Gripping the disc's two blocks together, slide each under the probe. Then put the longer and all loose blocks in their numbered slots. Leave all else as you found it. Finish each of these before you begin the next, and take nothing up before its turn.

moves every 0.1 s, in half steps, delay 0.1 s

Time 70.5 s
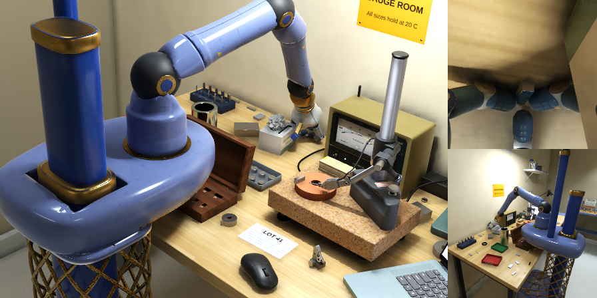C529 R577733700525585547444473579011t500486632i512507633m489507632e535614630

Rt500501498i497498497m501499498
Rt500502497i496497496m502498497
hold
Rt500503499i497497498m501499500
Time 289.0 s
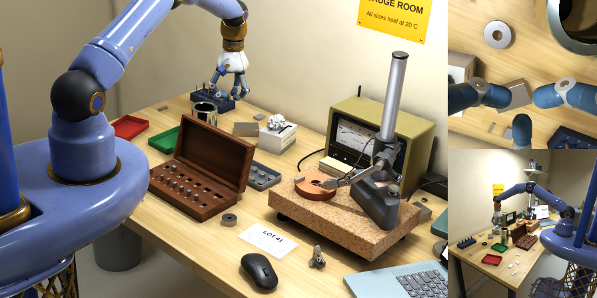C529 R513696682500600499436501576022t500481633i516509632m484509633e471601621

hold
hold
hold
B502500500
B507500500
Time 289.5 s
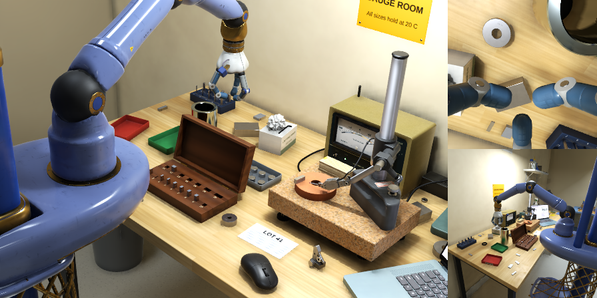C529 R513696682500600500435500576022t500481633i516509632m484509633e471601621

B514500500
R501502502 B522500500
B528500500
B532500500
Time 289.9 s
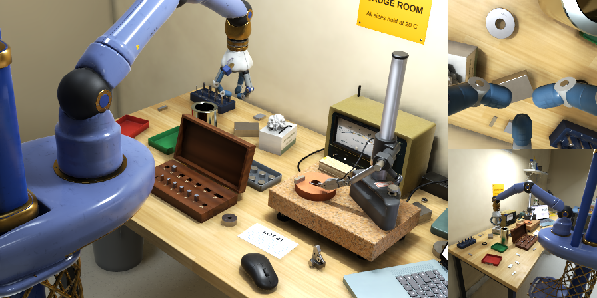C529 R517696686500600500435500576022t500481633i516509632m484509633e475601625

B536500501
B539500501
B538500500
B536500500
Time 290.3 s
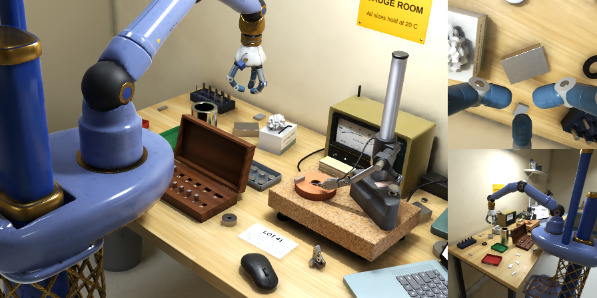C529 R528696697500600500435500576022t500481633i516509632m484509633e486601636

B532500500
B528500500
B522500500
B514500500
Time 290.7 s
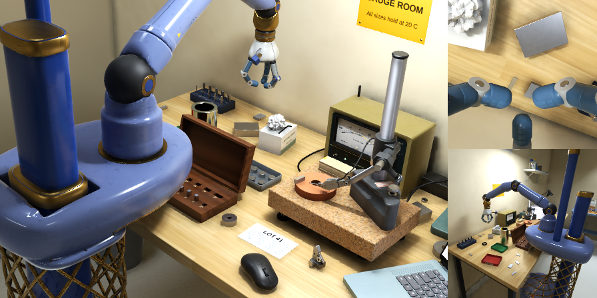C529 R538696707500600500435500576022t500481633i516509632m484509633e496601645

B506500500
hold
hold
hold
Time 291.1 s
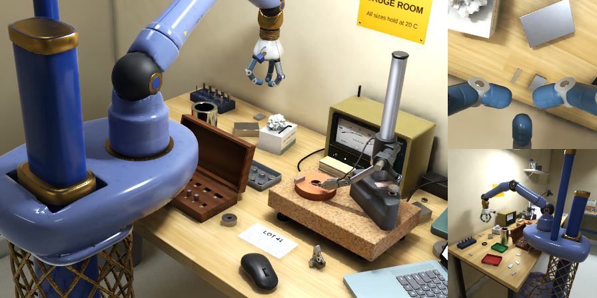C529 R541696709500600500435500576022t500481633i516509632m484509633e499601648

R507518510509500496500
R514538522519500492500
R525560534529500490500
R530574542536500488500
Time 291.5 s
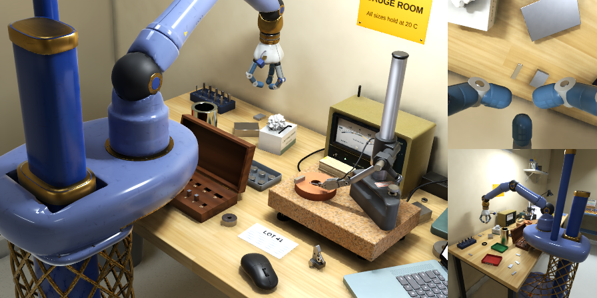C529 R542700712503600506435497576022t500481633i516509632m484509633e499602648

R529578541534500487500
R524574532530500487500
R512560518520500494500
R504542507
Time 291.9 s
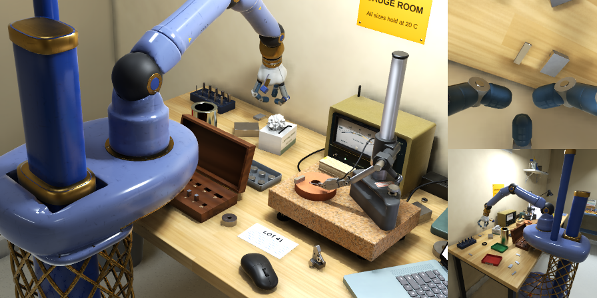C529 R548716720510595529434485574022t500481633i516509632m484509633e505609648

R500522500
R500506500
hold
hold
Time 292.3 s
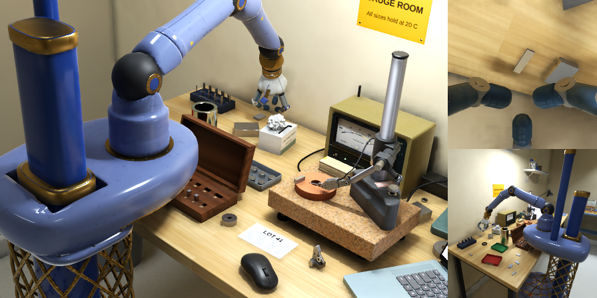C529 R549722721511594532434483573022t500481633i516509632m484509633e507612648

hold
R498522501
R497542502
R497544502
R497536499499500498500
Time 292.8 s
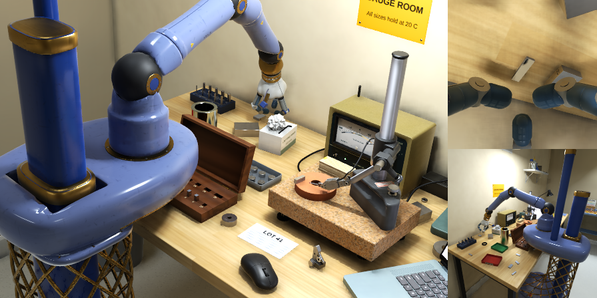C529 R549726722511594532434483573022t500481633i516509632m484509633e508616649

R498530501
R500524500
R500514500
hold
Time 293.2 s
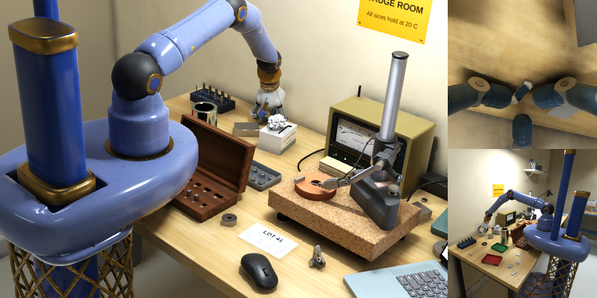C529 R548733722512594532434484573022t500481633i516509632m484509633e508621651

hold
Rt500505501i496498501m504498500
R500500500501500502500
Rt500504500m504498500
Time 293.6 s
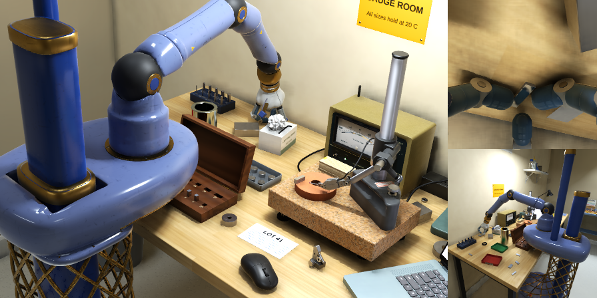C529 R548733722512594532434483573017t500484632i514508632m485508633e508621651

Rt500504500i496497500m504498500
Rt500504500i496497500m504498500
Rt500501499i498498498m502499498
Rt500501498i497497497m502499498
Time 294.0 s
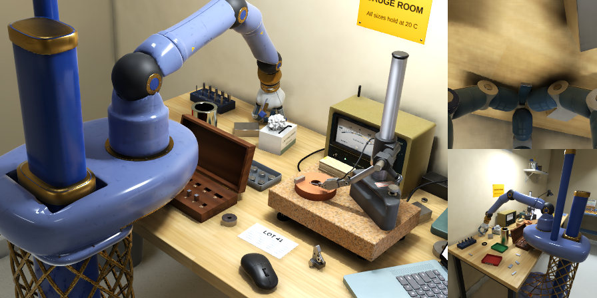C529 R548733722511594532434483573009t500488633i511507634m490506633e509621650

Rt500504497i495496496m504498497
R500496500t500504498m503498499
R500490500i497496498
R500484500i498495498
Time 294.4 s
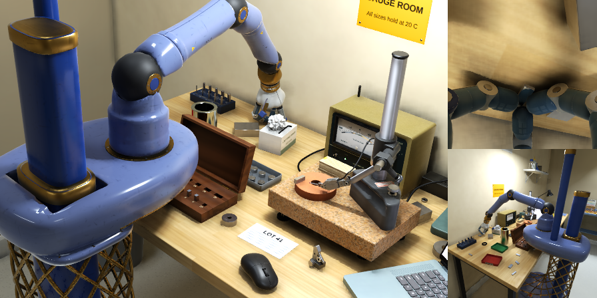C529 R548733722511594532434483573005t500488633i508508632m493504630e509621650

R499482498i500495499m499500500
R499488498
R500494500
hold
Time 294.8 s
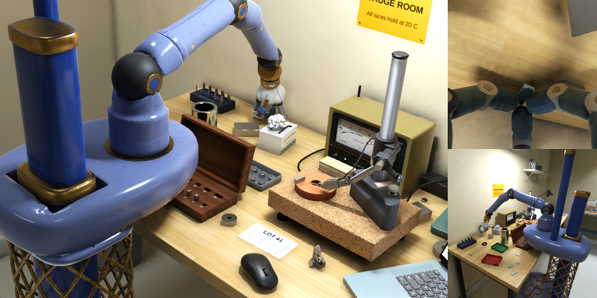C529 R548730722511594532434483573006t500487633i509508633m493504630e508618650

hold
hold
hold
R499478498500502500500
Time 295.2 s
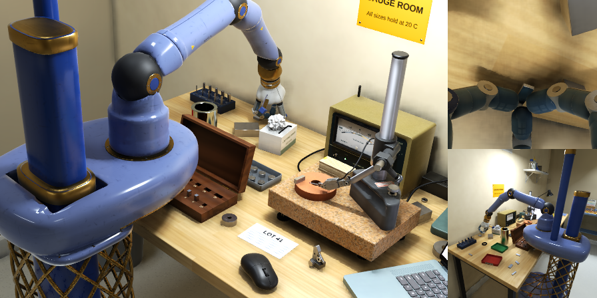C529 R548730722511594532434483573006t500487633i509508633m492504630e508618650

R495458496498508501500
R483450485496526505500
R471450471493546512500
R462446461490562514500
